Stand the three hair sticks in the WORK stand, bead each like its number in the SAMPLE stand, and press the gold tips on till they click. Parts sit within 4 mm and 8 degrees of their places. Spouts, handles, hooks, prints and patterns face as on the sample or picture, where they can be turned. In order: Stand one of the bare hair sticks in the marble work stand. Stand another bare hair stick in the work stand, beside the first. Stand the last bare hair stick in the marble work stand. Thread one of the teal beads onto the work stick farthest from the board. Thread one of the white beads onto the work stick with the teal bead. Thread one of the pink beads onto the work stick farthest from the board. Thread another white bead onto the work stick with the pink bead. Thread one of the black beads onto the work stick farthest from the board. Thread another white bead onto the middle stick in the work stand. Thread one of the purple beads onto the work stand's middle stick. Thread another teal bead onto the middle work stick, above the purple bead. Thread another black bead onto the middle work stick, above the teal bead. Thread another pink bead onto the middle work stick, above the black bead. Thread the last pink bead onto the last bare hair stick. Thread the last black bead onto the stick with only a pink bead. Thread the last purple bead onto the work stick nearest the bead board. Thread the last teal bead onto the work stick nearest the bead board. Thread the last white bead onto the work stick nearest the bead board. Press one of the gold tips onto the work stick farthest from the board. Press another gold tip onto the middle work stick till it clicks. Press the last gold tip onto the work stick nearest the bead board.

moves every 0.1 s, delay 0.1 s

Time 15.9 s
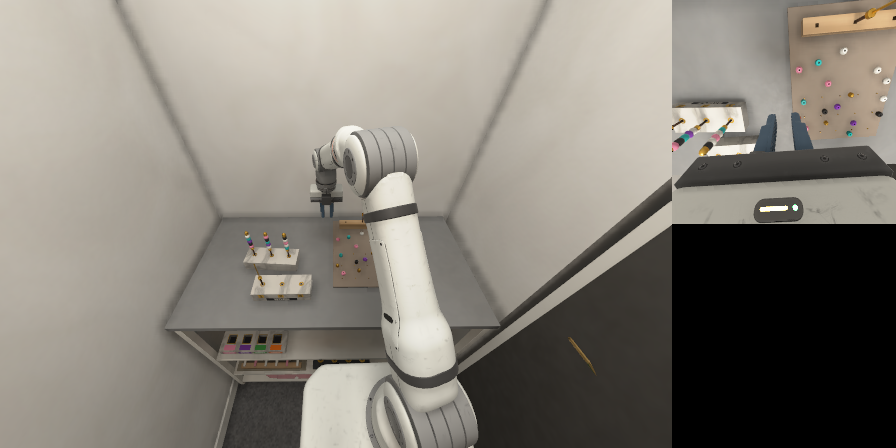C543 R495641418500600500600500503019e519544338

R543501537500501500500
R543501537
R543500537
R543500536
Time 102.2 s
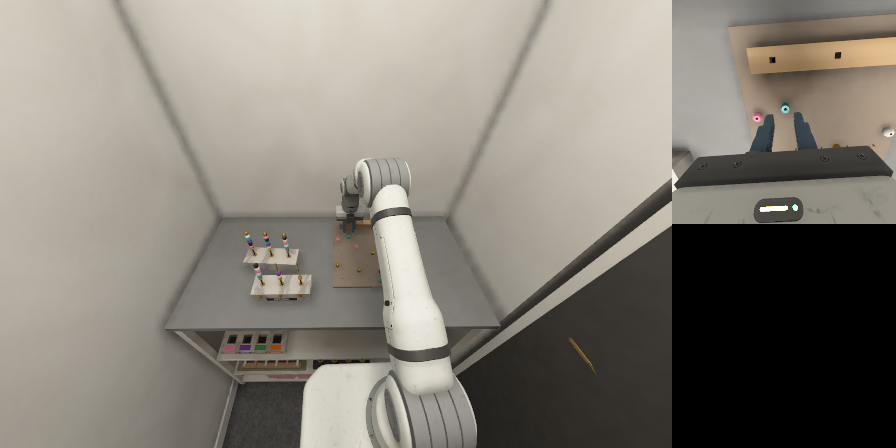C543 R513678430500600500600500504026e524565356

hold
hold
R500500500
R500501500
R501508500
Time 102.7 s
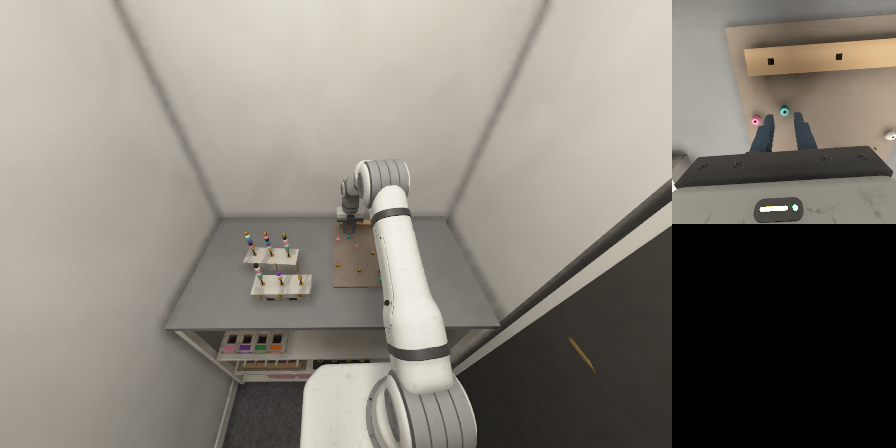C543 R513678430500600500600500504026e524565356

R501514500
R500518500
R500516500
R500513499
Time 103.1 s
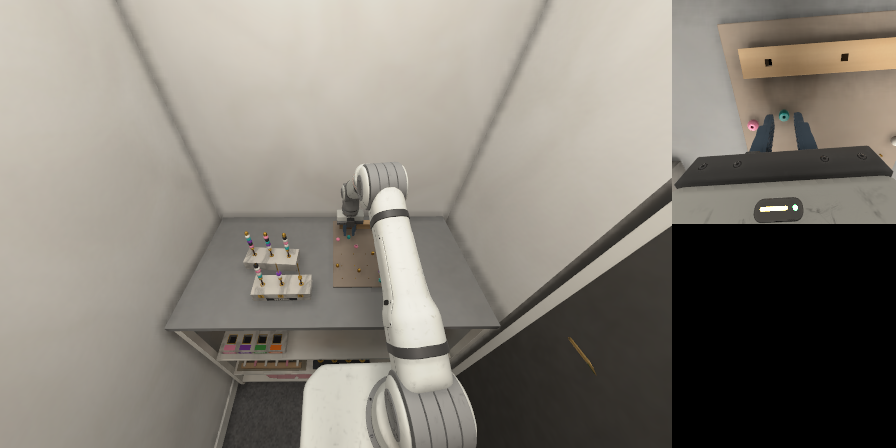C543 R513684430500600500600500504026e524569358

R500509500
R500505500
hold
hold
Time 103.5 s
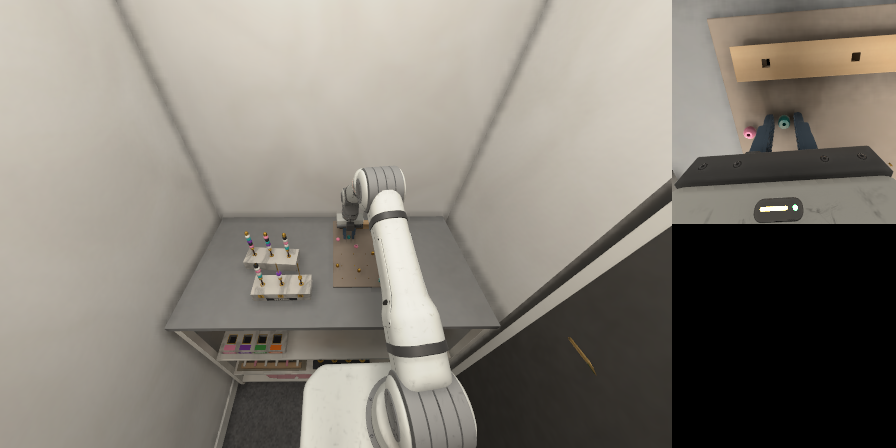C543 R513688430500600500600500504026e524571359

R500500500500500500487
R500500500
hold
hold
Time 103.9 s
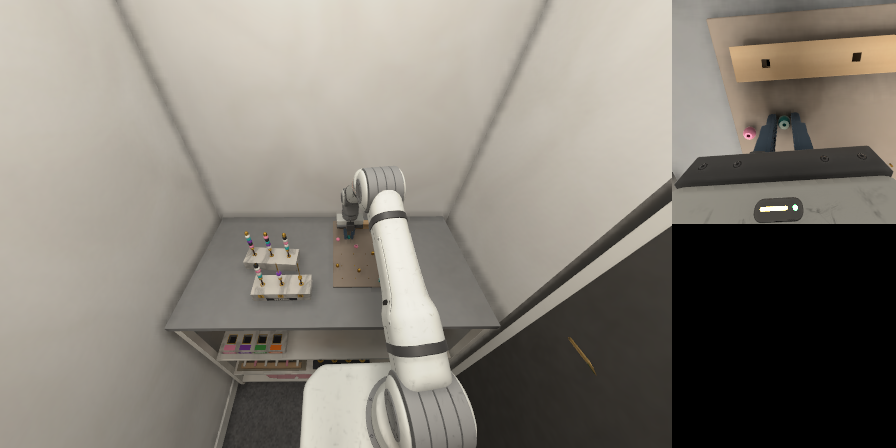C543 R513688430500600500600500504014e524571359

hold
hold
R500486500
R499472499
R496462495
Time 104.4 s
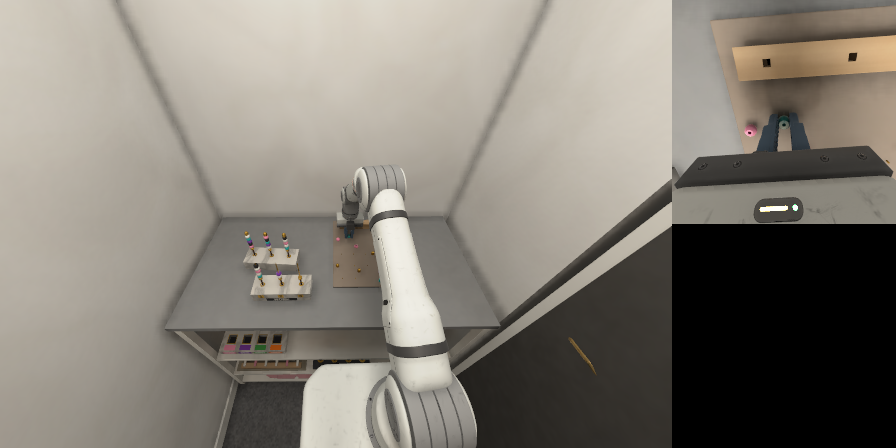C543 R513682430500600500600500504014e524567357

R491461489
R480466480
R471473470
R466477465
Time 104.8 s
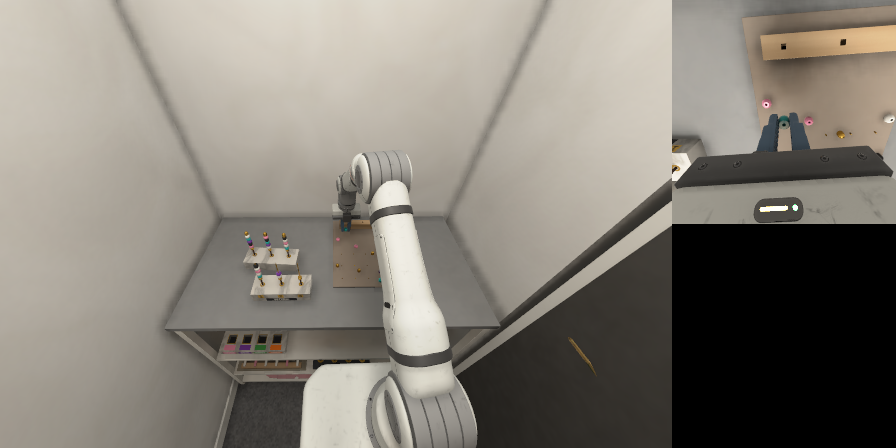C543 R505668422500600500600500504014e521555348

R465478464
R465479465
R465479464
R466479464
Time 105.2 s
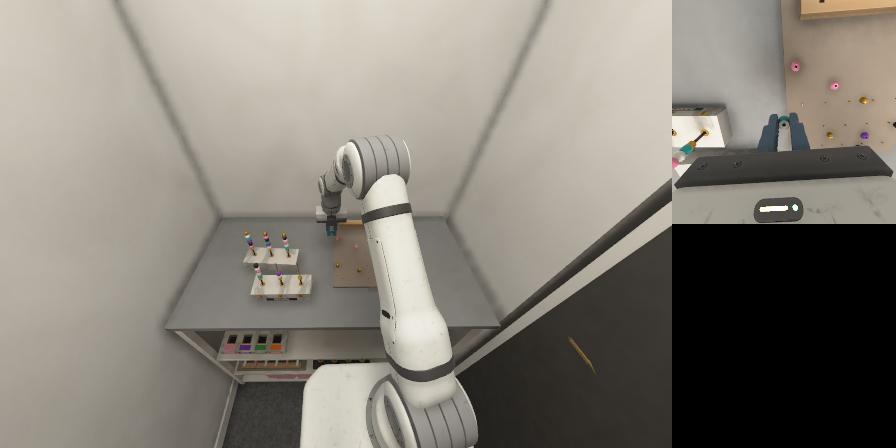C543 R491659407500600500600500504014e514544337

R466479464
R465479464
R465479464
R466479464
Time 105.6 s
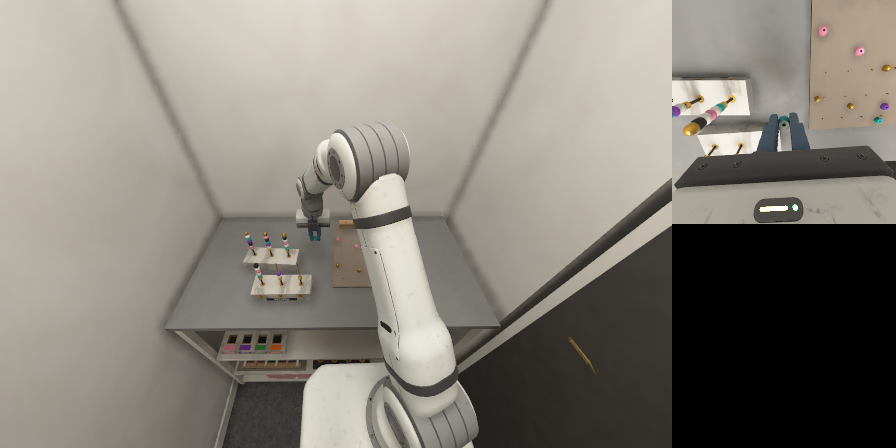C543 R476650391500600500600500504014e509536325

R466479465
R465481464
R464484464
R465488464
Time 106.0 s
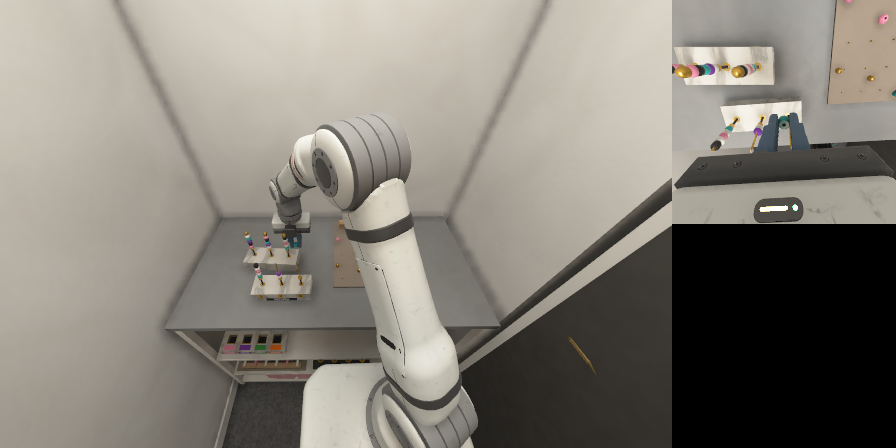C543 R461642376500600500600500504014e505530314

R467491466
R475497474
R485503483
R493504493
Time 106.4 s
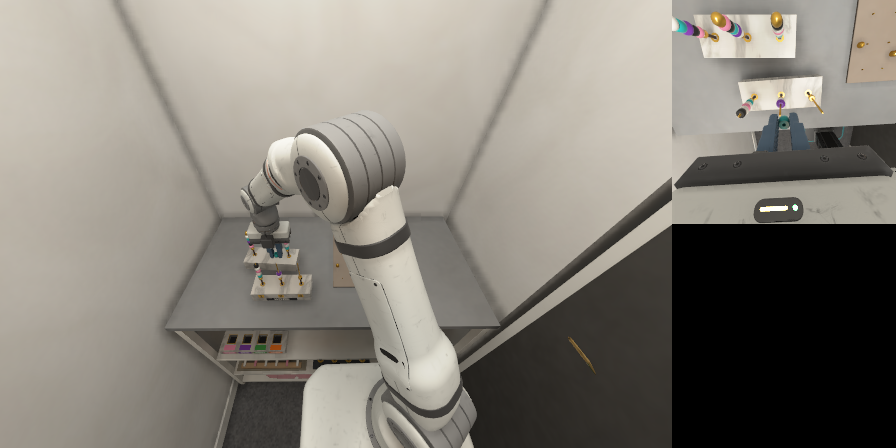C543 R451641365500600500600500504014e502529308

hold
hold
hold
R500508500
R500515500
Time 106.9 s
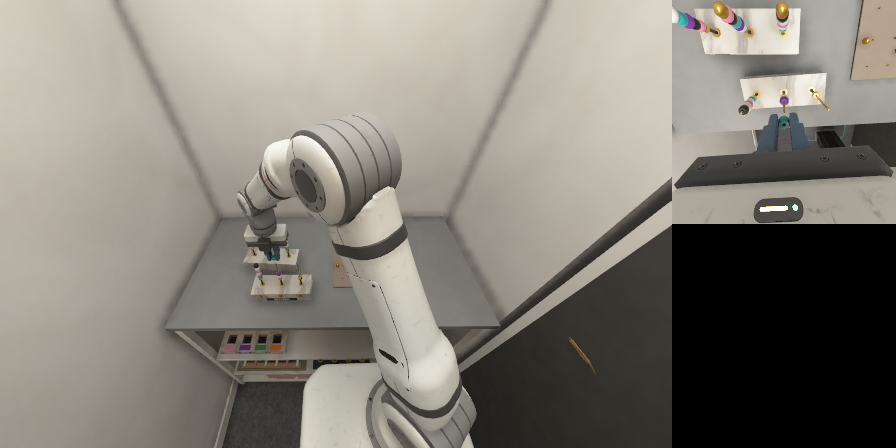C543 R450641364500600500600500504014e501530309

R500515500
R500509501
R501507500
R501509500
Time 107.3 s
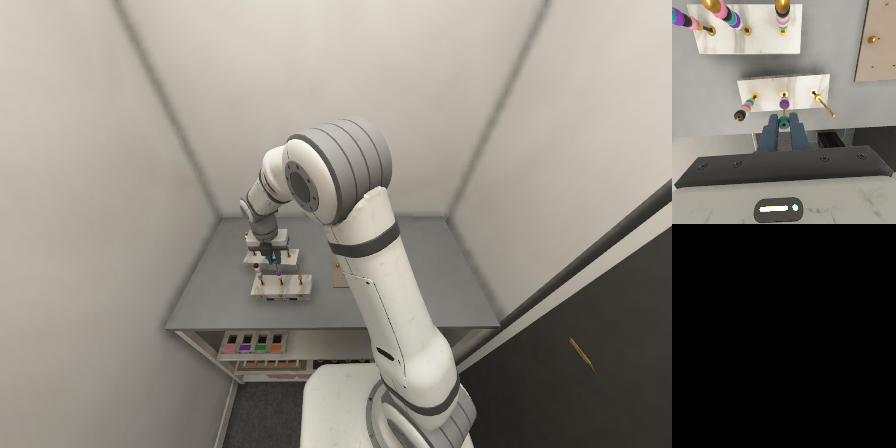C543 R450647364500600500600500504014e499531311

R500516500
R500523500
R500526499
R500523499
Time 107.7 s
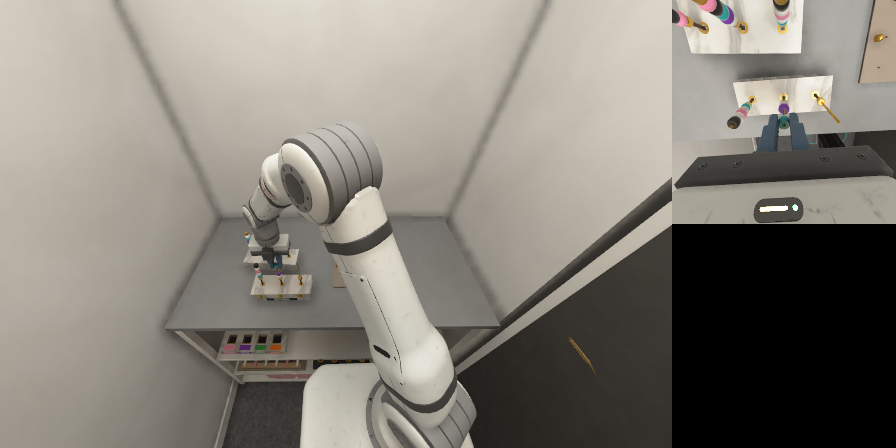C543 R450655364500600500600500504014e496534314

R500513500
R500505500
R500500500
hold
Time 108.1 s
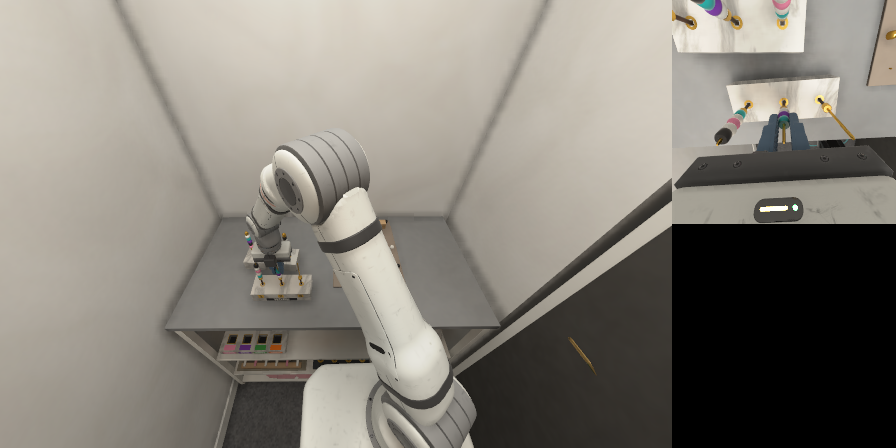C543 R450660364500600500600500504014e495536316

R500500500500500500508
hold
hold
hold
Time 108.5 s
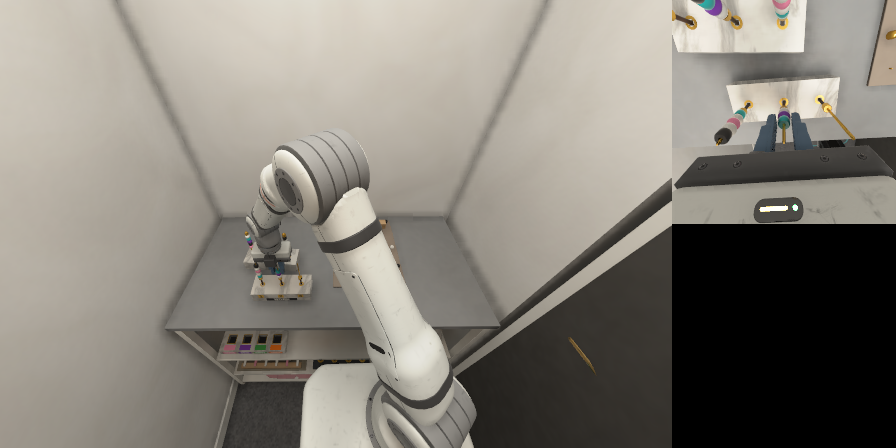C543 R450660364500600500600500504022e495536316

R500497500
R500485500
R501472500
R505463501500500500503
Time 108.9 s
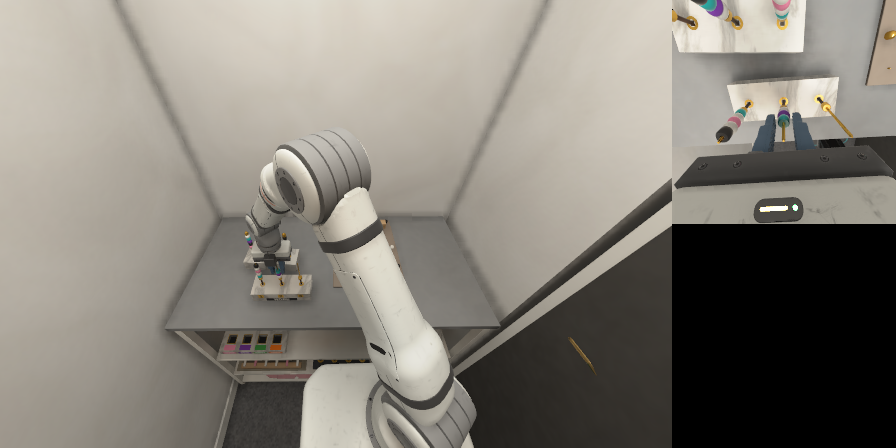C543 R450656364500600500600500504022e497534313

R511462503
R528473507500497500500
R544488510500494500500
R553497512500493500500
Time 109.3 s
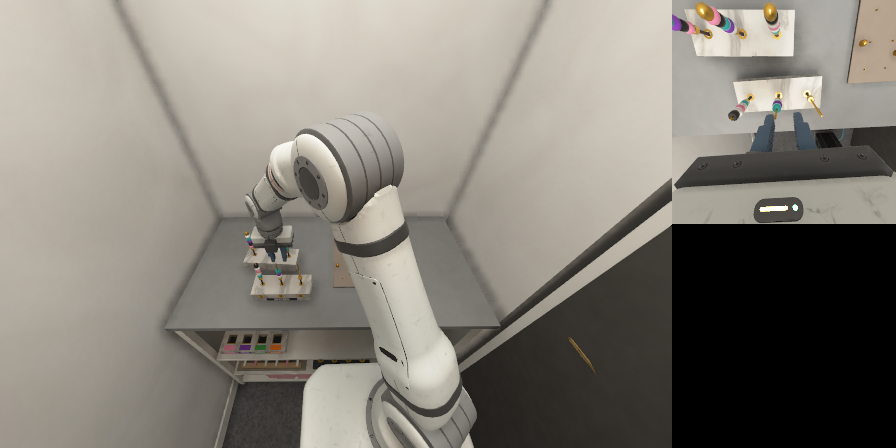C543 R459643366500600500600500507025e507528309

R554501512500493500500
R554505512500493500500
R554510512500493499500
R553514512500493499500
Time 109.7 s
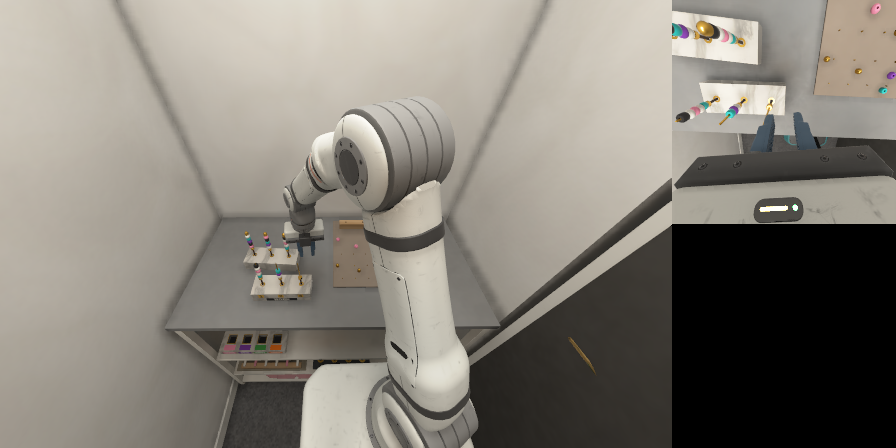C543 R481644372499600500599501517025e516525310

R551517512500493499500
R551519512501493499500
R551519511500492499500
R551519511500493499500
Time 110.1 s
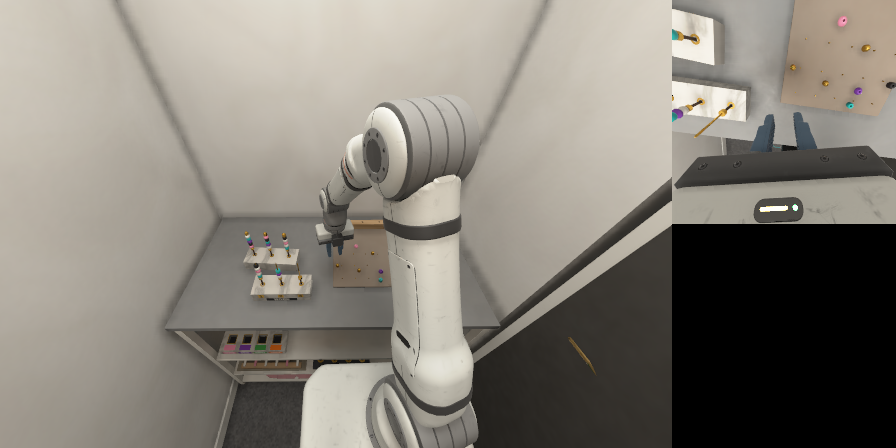C543 R503651377500600500596500527025e524527316

R551519512500493500500
R551519512500493500500
R551519511500493499500
R551519511501493499500
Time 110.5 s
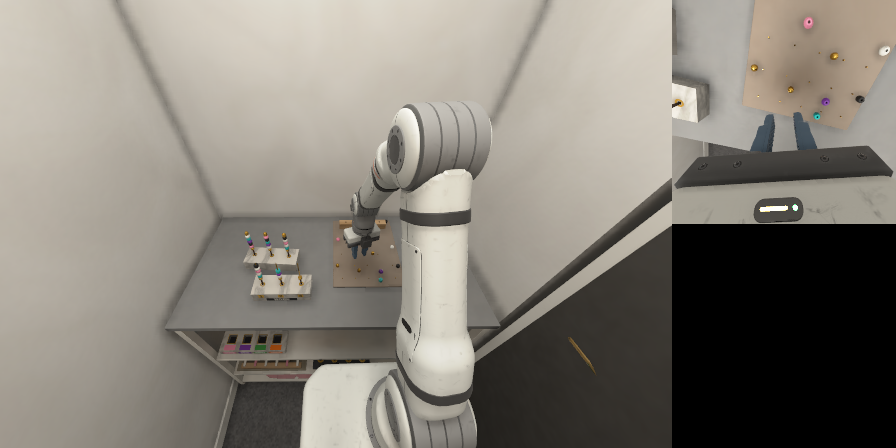C543 R525660382499600499593501538025e533531324

R550518512501493499500
R551518512500493499500
R550519511500493499500
R546520510500493500500
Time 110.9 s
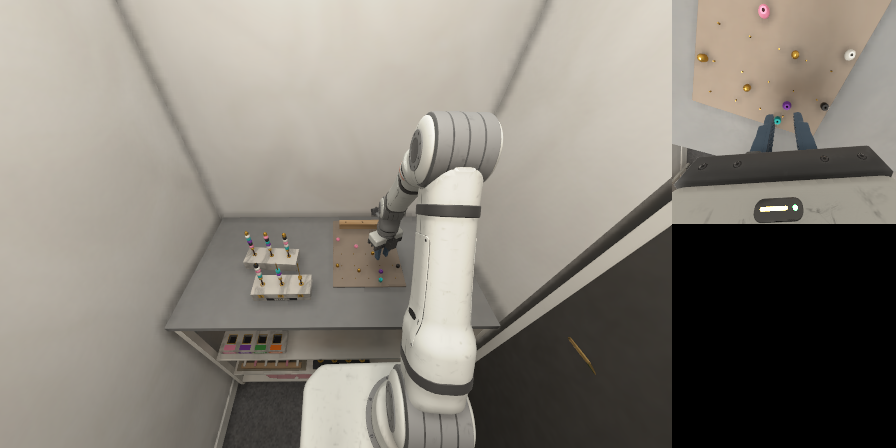C543 R546668387500600500588500547025e543536331

R540520509500494500500
R527520507501497499500
R514519504
R504512501
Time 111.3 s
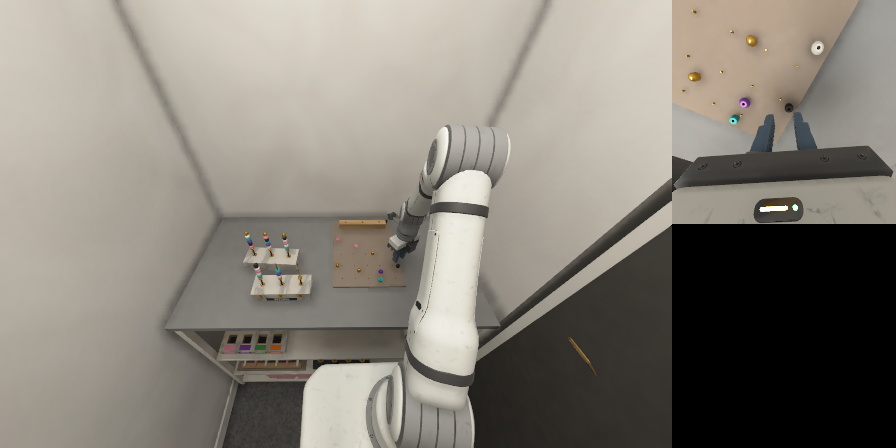C543 R561676390500600500585500553025e551543338

hold
R500499499500500500500
R500499499
hold
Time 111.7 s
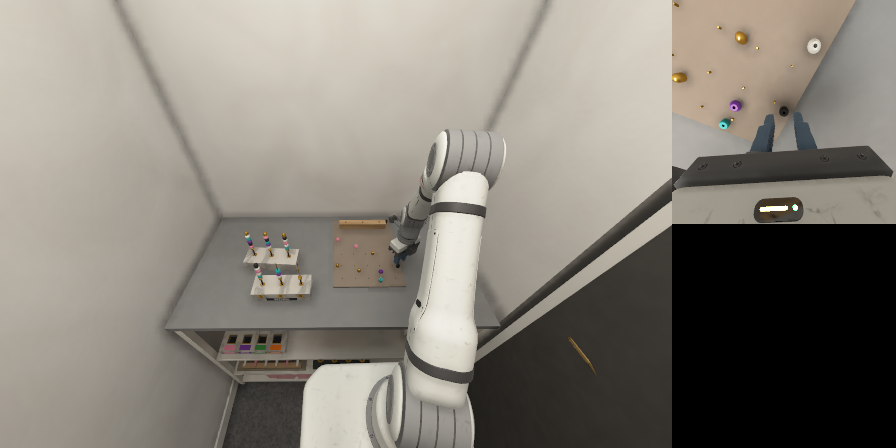C543 R561678391500600500585500553025e551543338

R500501500
R500507500
R500514500
R500518500
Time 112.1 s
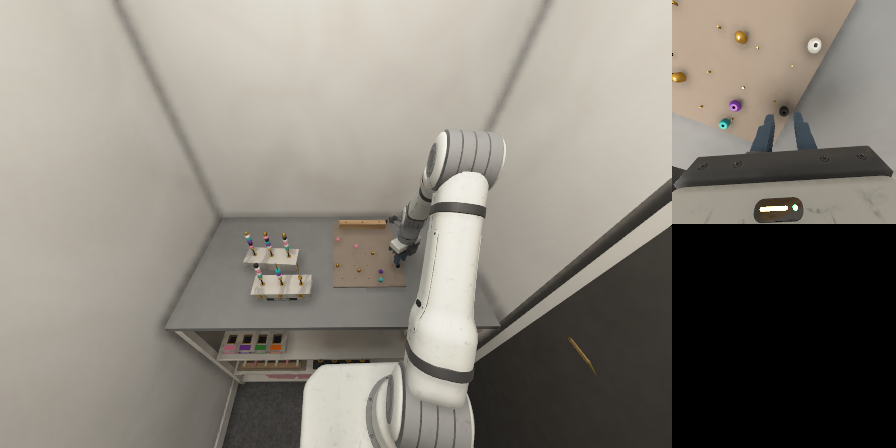C543 R561680391500600500585500553025e552545340

R500517500
R500513500
R500509500
R500505500
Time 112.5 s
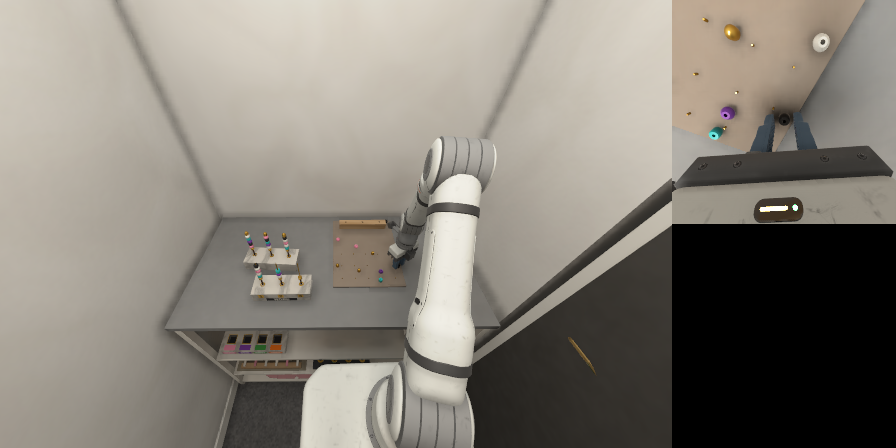C543 R561687391500600500585500553025e552549343

hold
hold
R500500500500500500488
hold
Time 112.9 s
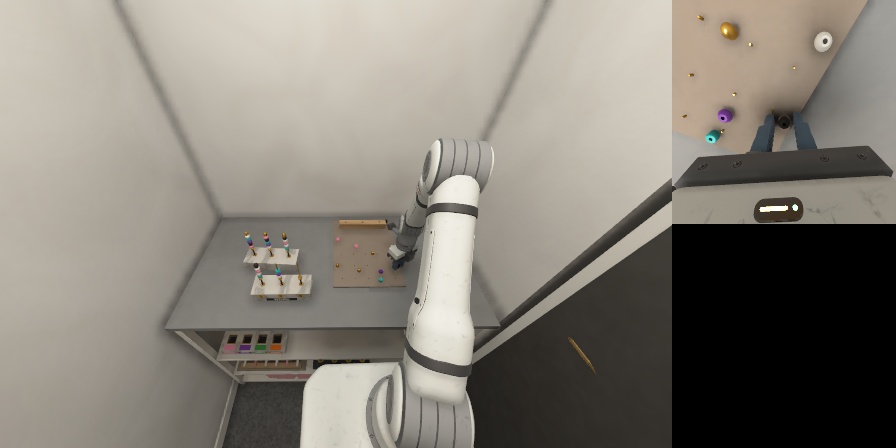C543 R561688391500600500585500553025e552549344

hold
hold
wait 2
R500488499
R499476499
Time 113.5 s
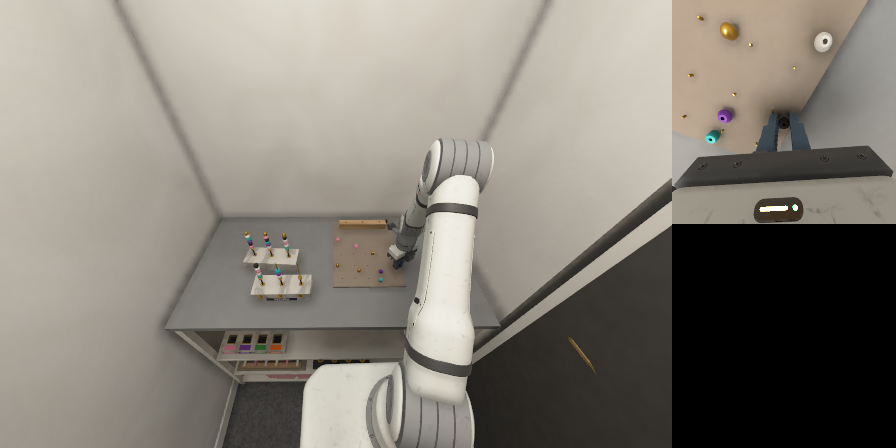C543 R561688391500600500585500553015e552548343

R493469498500501500500
R484470496500502500500
R470474494500504500500
R458477491500506500500
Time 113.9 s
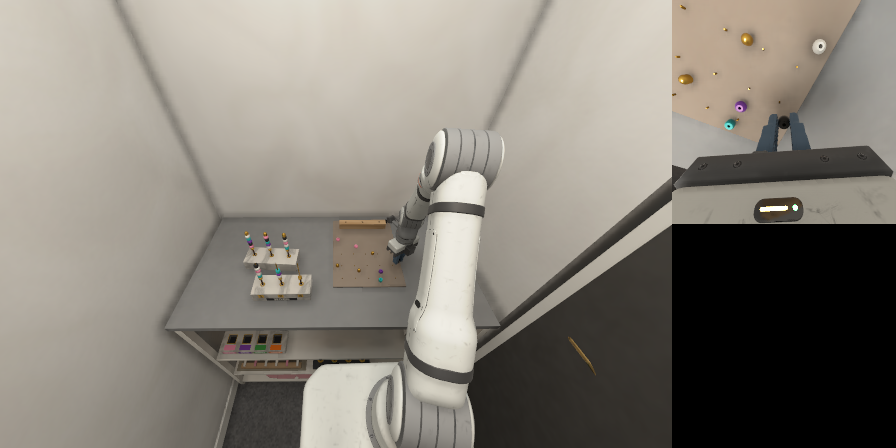C543 R557675390500600500586500551015e547540335

R452479489500506500500
R451479488500506500500
R452480488499507501500
R451480489499507501500
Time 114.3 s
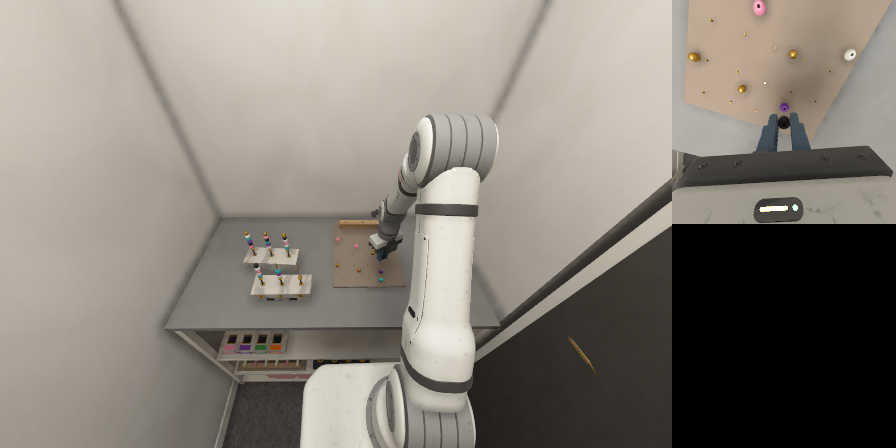C543 R537666385501600500590499543015e536533327

R451480490500507501500
R451480489500507500500
R451480488500507500500
R451479489500507501500
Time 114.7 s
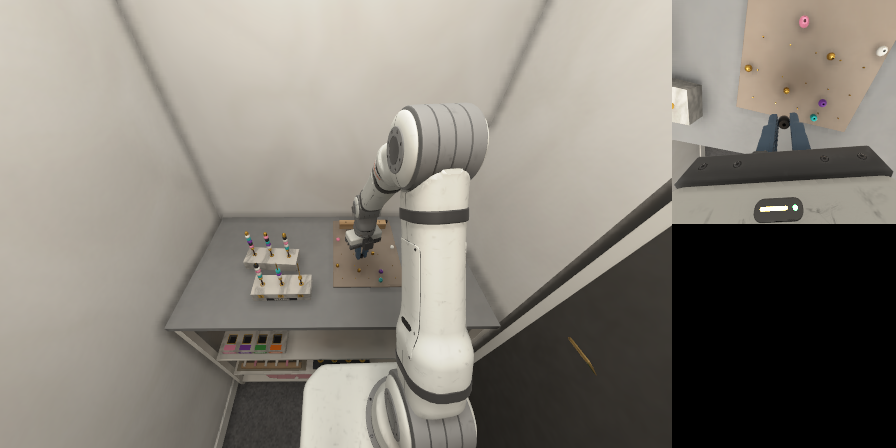C543 R516658380501600500594499533015e526528319

R452479489500506501500
R452480489500506501500
R451480489500507501500
R451481489499507501500
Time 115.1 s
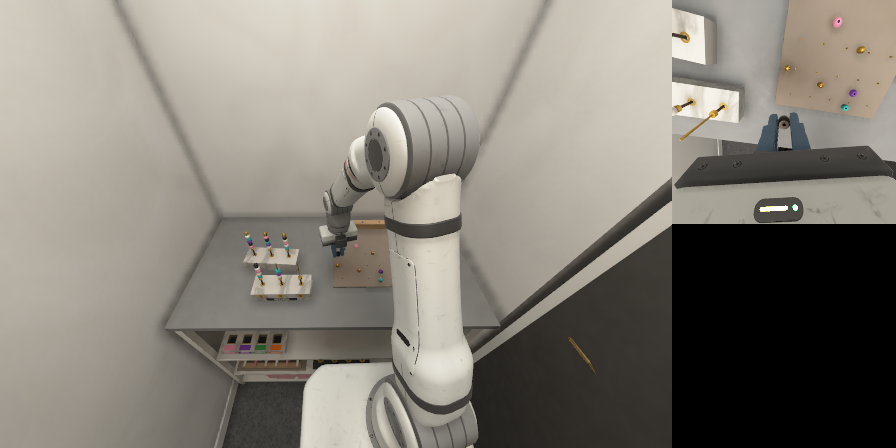C543 R495649375500600501597500524015e519526312

R450483489499507500500
R450485489500507500500
R449489488500507501500
R449492488500506501500
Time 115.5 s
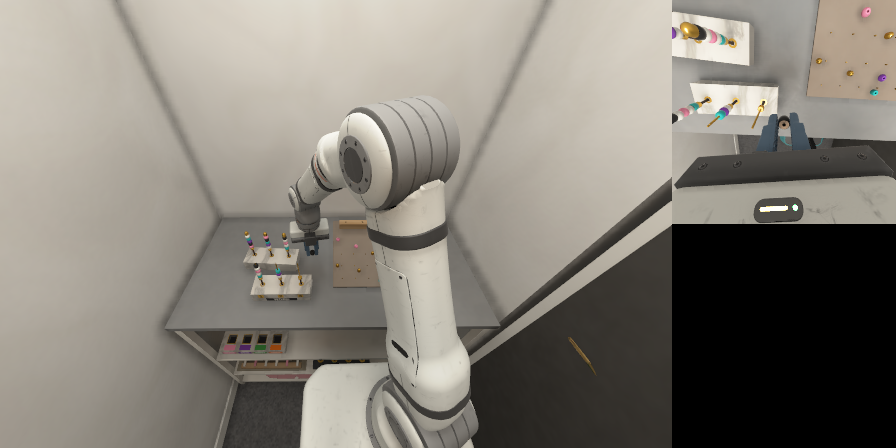C543 R474642370501600500599499513015e512526308

R450494489500506501500
R453496489500506501500
R465501492500504501500
R478505495
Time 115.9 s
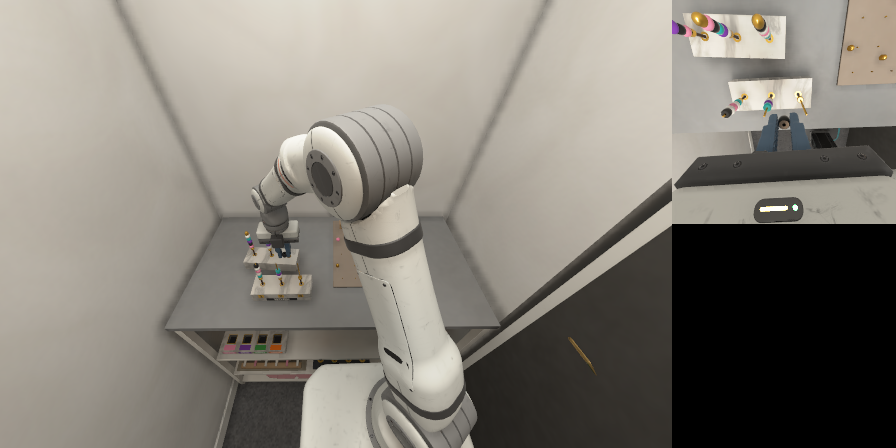C543 R454640365500600501600500504015e503528308

R490505498
R497501499500500500500
hold
hold
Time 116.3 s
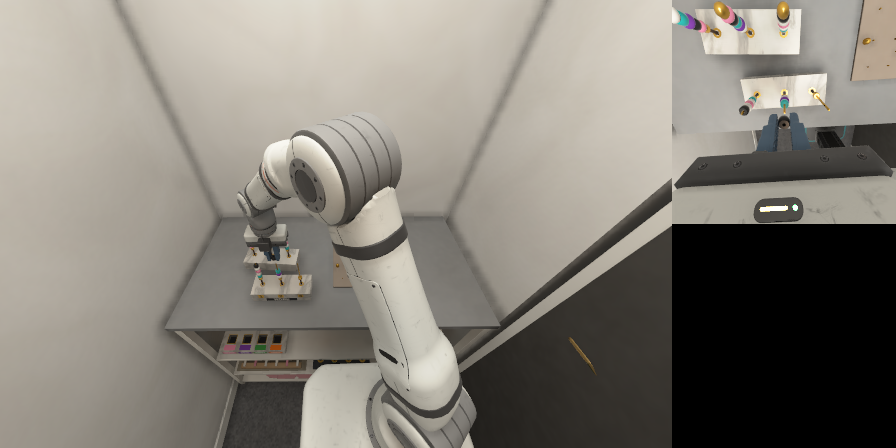C543 R450641364500600500600500504015e501529308

R501507501
R501513501
R500514500
R500509500
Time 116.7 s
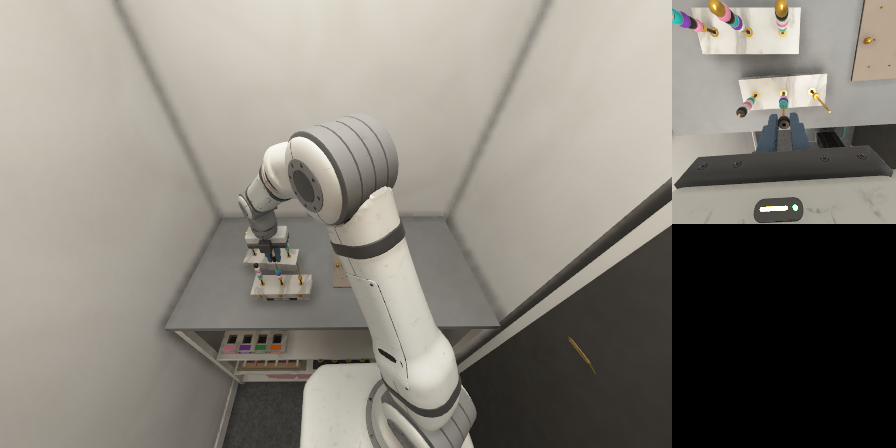C543 R450645364500600500600500504015e500531310

R500507500
R501507500
R500511500
R500515500
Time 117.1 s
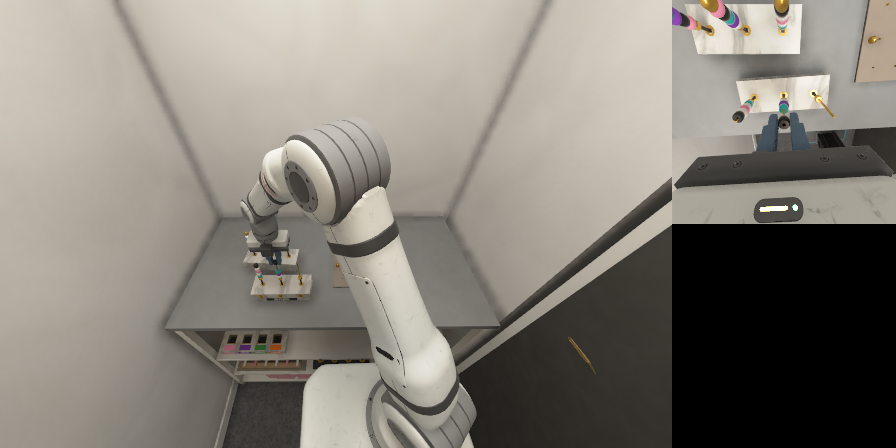C543 R450648364500600500600500504015e499532311

R500519499
R500519500
R500512500
hold
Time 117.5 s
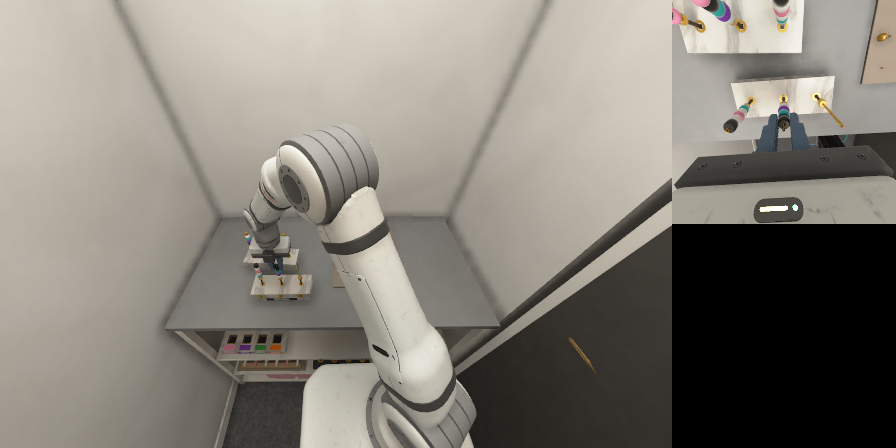C543 R450656364500600500600500504015e496534314

hold
hold
R500500500500500500508
hold
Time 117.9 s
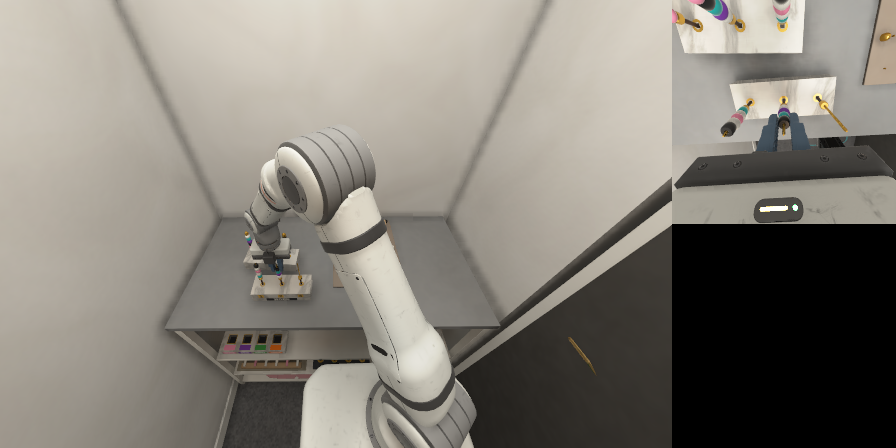C543 R450656364500600500600500504015e496534314

hold
hold
R500497500
R500486500
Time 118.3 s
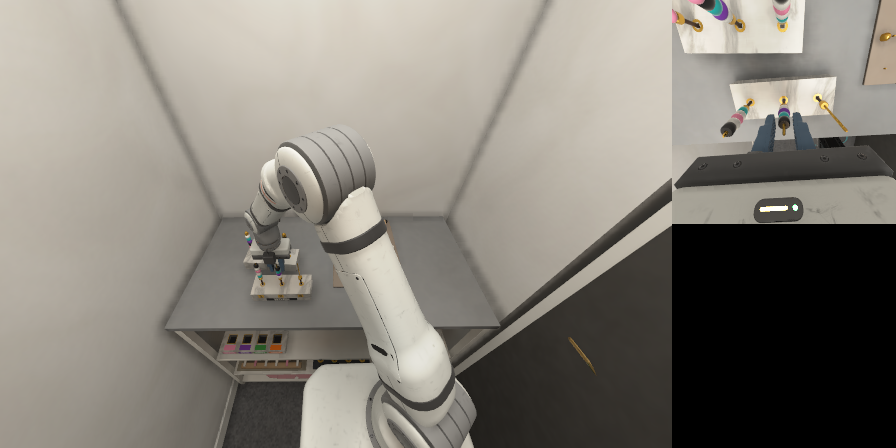C543 R450656364500600500600500504023e496534314

R501473501500500500504
R508468509
R516471519
R525485530
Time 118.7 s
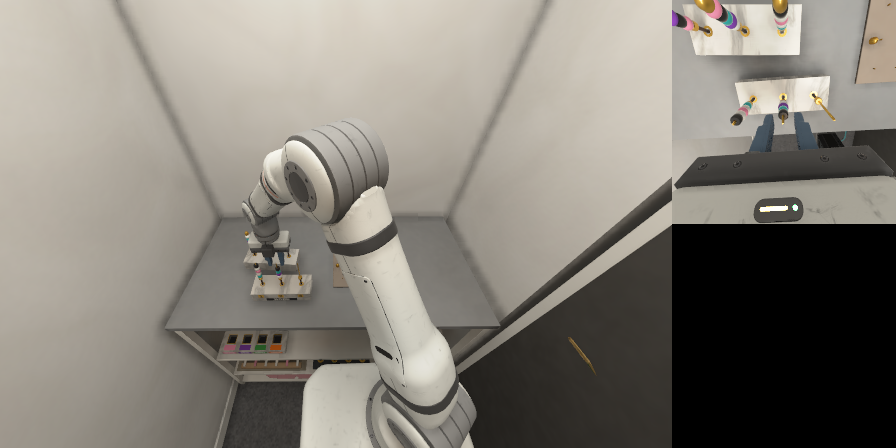C543 R452646367500600501600500504027e502530311

R531500538
R534512541
R533519540
R532522539
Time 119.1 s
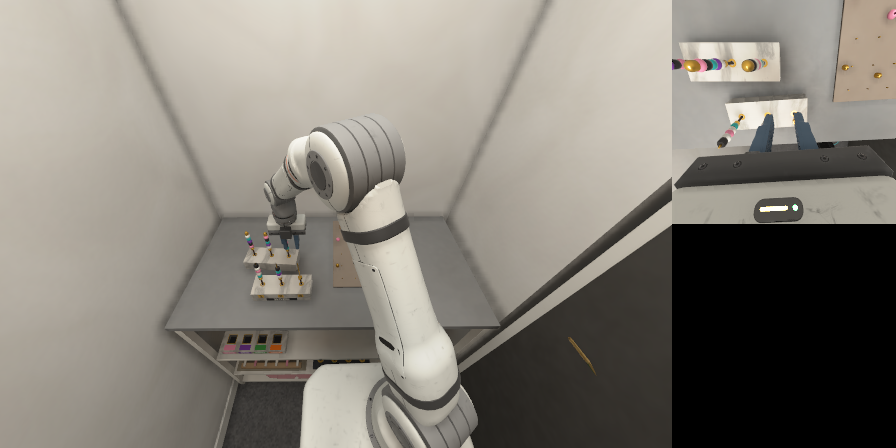C543 R465646383500600500600500504027e506534321

R531523538
R531523538
R532524538
R532524538
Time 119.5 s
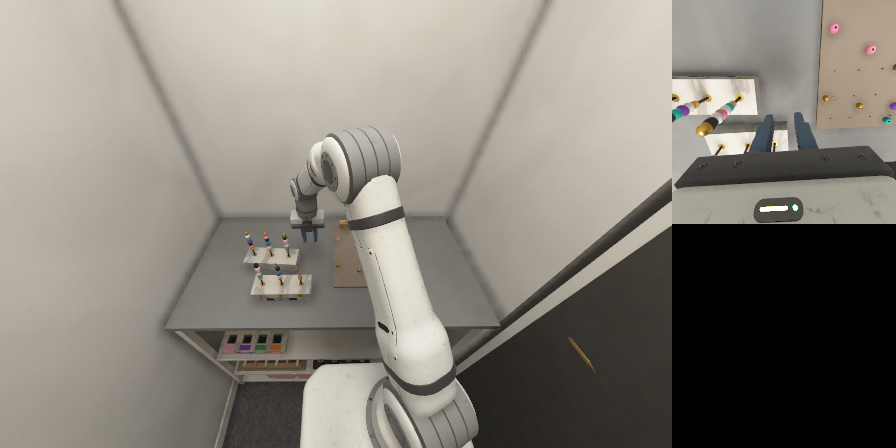C543 R478656399500600500600500504027e510542333

R532524538
R531523538
R531523537
R528524534
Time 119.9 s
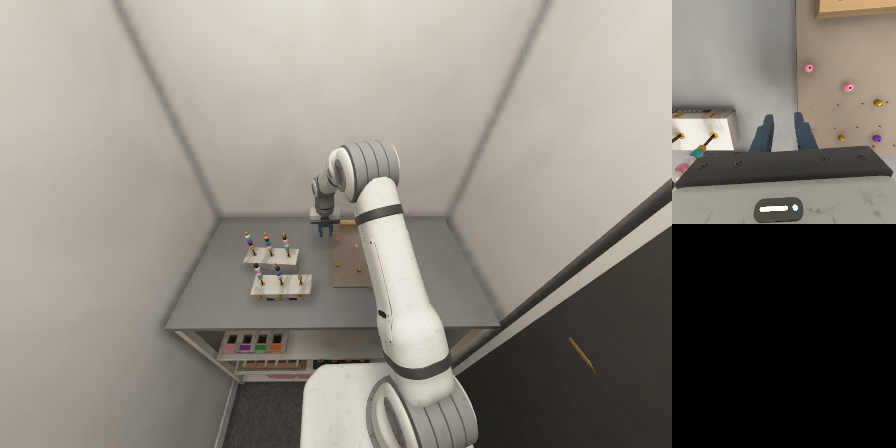C543 R492666415500600500600500504027e515554346

R524524529
R516523519
R508519510
R503511503
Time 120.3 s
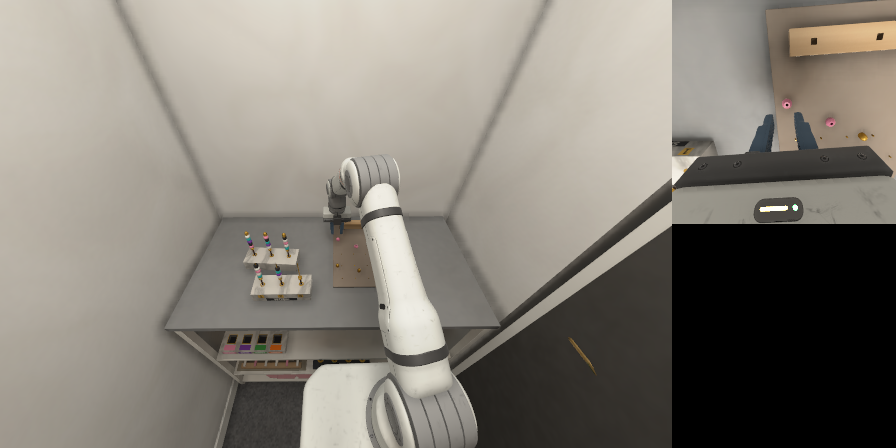C543 R500677426500600500600500504027e518564353

hold
R500500500
hold
R499501500
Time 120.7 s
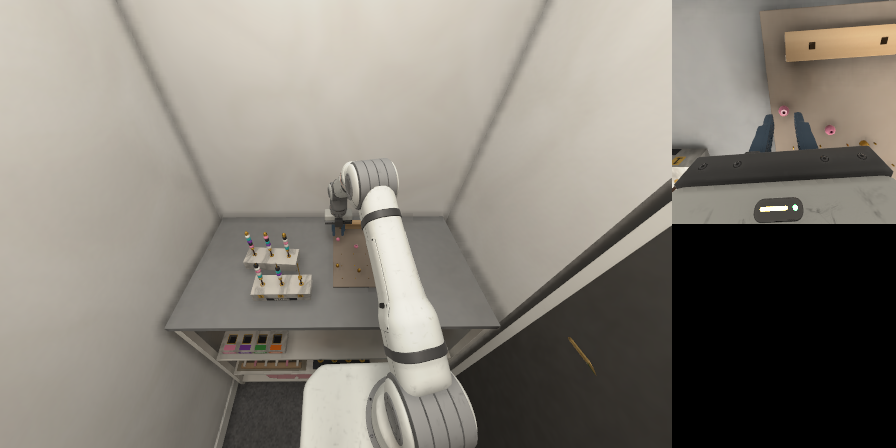C543 R501678427500600500600500504027e518564354

R499507500
R500514499
R500517499
R500517500
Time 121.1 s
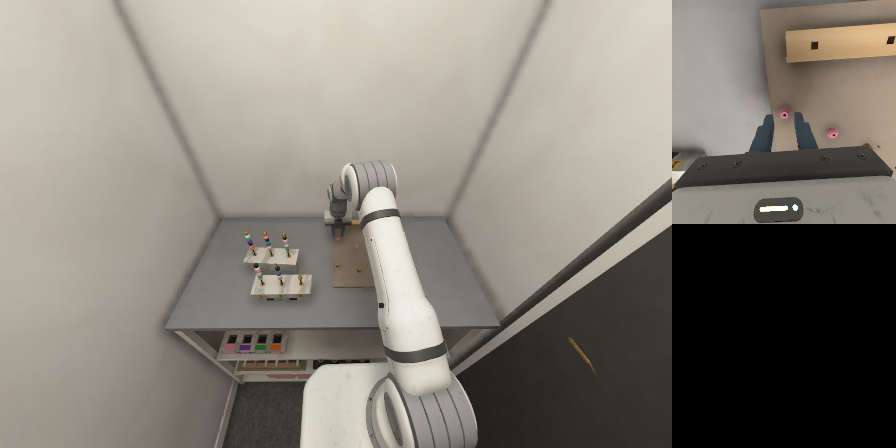C543 R501682427500600500600500504027e517567356

R500513500
R500510499
hold
R500501500
